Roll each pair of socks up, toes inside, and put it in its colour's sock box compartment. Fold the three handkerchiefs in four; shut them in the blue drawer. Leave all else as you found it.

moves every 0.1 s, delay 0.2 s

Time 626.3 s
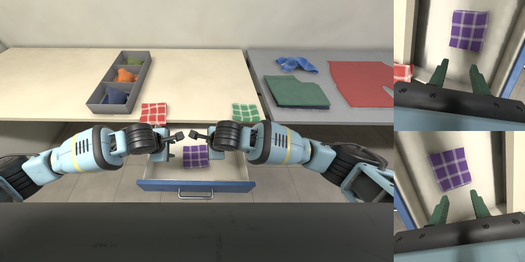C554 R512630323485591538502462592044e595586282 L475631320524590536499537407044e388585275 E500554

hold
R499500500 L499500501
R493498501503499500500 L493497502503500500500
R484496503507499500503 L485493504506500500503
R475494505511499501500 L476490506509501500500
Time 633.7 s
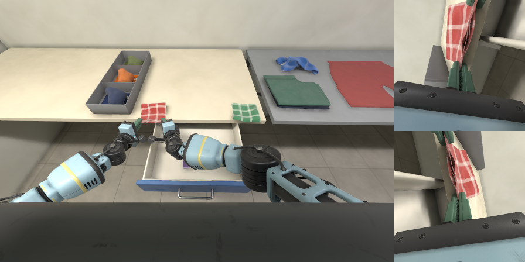C554 R458636367459521589500403523003e541590284 L432637365517523596500597477003e383599252 E500554

L500504499
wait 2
R500501499496500500500 L500500498496500500500
R500497498492500500500 L500496497492500500500
R501491497489500500500 L500491496489500501500
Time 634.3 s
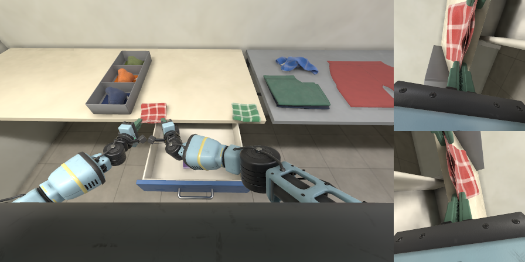C554 R458636367459521589501403523003e541590284 L432637365517523596500597477003e382598252 E500554

R501486496487499500500 L500486495487500501500
R501485495486499499500 L500485494486500500500
R500484494486499499500 L501485494486499500500
R500484495486500500500 L501485494486499500500
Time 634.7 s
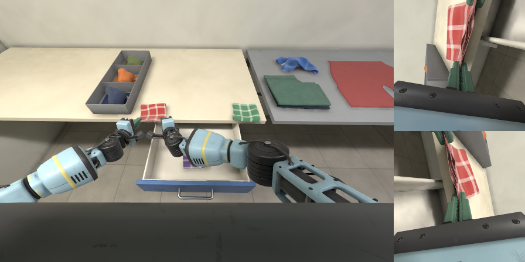C554 R459632365459535584501408539003e548585289 L432633363517539591499592461003e375586257 E500554

R502484496485500500500 L501484495485499500500
R502484495485500500500 L502484495485499500500
R502483495486500500500 L502483496485499500500
R502484495486500500500 L503483495486499500500
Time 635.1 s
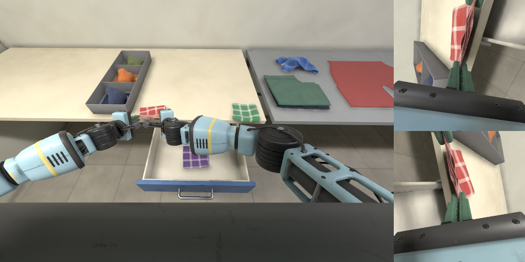C554 R459625363459552575501418557003e552577294 L433626360515557581499582443003e371575263 E500554

R503484495485500500500e504476509 L503484495486499501500
R503485493485500500500 L504486494485499501500
R504486492486500500500 L505486493486499500500
R507488489486500500500 L508488489486499501500
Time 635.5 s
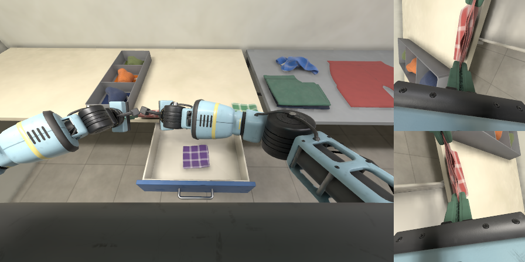C554 R460618361459566562501432573003e554567298 L434619358513572568498568427003e372567268 E500554

R511487486487500500500 L511487486487498502500
R514489483488499500500 L515488484488498503500
R517489483488500500500 L518490483488498503500
R518493487488500500500 L518494487488498503500e513493518
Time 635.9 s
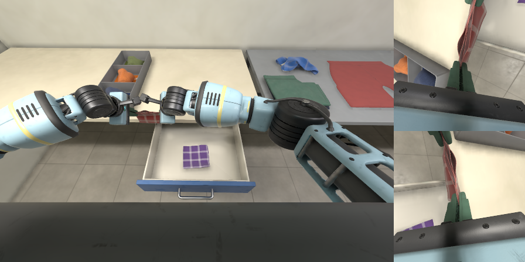C554 R464613356458577548501447585003e559563300 L437614353510585552499553415003e374563274 E500554

R518498492490500500500 L518498492490498503500
R520505498493500500500 L520504498493499503500
R521508501495500500500e516500499 L522508502495499503500
R519513503495500500500 L520513503495499503500
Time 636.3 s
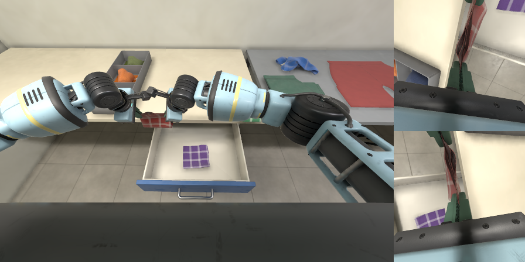C554 R471610350458583536501461592003e566562300 L445611348504592539499539408003e381561281 E500554

R516514503496500500500 L516515503496499502500
R510517502497500500500 L509517502497499501500
R505517502 L504516502
R502518502499500500500 L502518502
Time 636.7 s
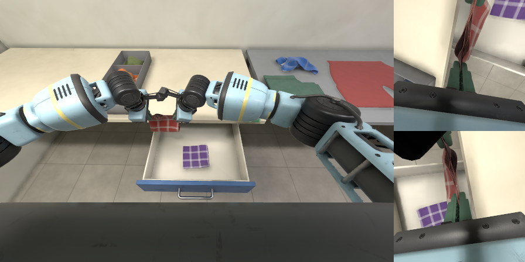C554 R479616351458585531502467594003e571564299 L453617349500595533498533406003e389564287 E500554

R501520502 L501520502499500500500
R501522503499500500500 L501522503
R501524504 L501523504499500500500
R500525504499500500500 L500526505
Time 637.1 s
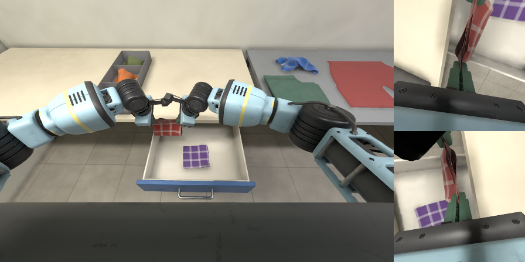C554 R480624353458586529501468595003e569569298 L454625350500595531499531405003e392568287 E500554

R499526505 L498526505499500500500
R498522505499500500500 L498522505
R499517504 L499517504
R500508502 L500509502
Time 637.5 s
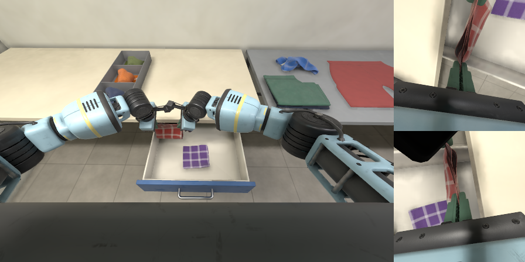C554 R480635355458586528501470595003e565574296 L454636352500595530499530405003e394573287 E500554

R501503500
hold
hold
hold
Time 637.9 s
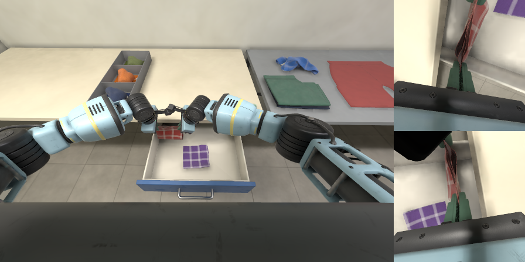C554 R480638355458586528501470595003e564575296 L454639353500595530499530405003e395574287 E500554

hold
hold
hold
hold
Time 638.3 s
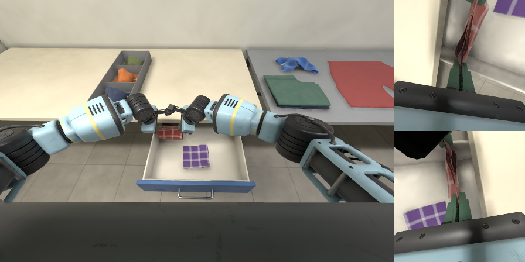C554 R480638355458586528501470595003e564575296 L454639353500595530499530405003e395574287 E500554

hold
hold
hold
hold
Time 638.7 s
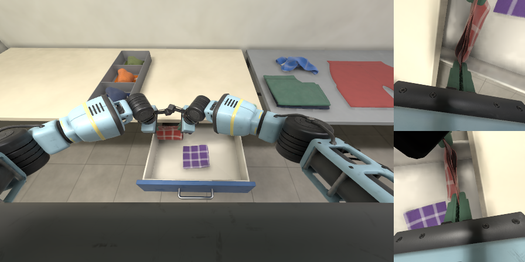C554 R480638355458586528501470595003e564575296 L454639353500595530499530405003e395574287 E500554

hold
hold
R501503503 L500503503
R501507506 L501507506
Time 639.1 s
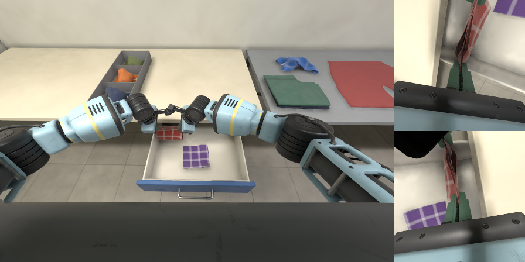C554 R480638355458586528501470595003e564575296 L454639353500595530499530405003e395574287 E500554

R502511506501500499500 L502511507501500500500
R502512504502500499500e497502499 L503513505502500500500
R501511499e500502499 L501512499502500501500e501502500
R500509493 L500510493
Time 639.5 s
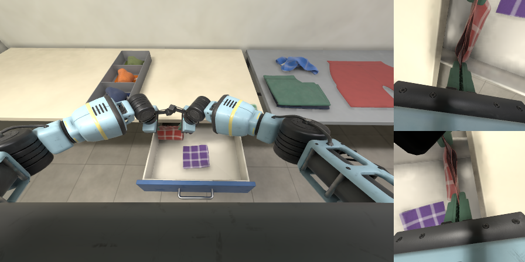C554 R480641357458586528501469595003e563576295 L454642355500595530499530405003e397575287 E500554

R501509487 L500508488
R501509483 L500509483
R500508483 L500508483
R500508484 L500508484499500500500
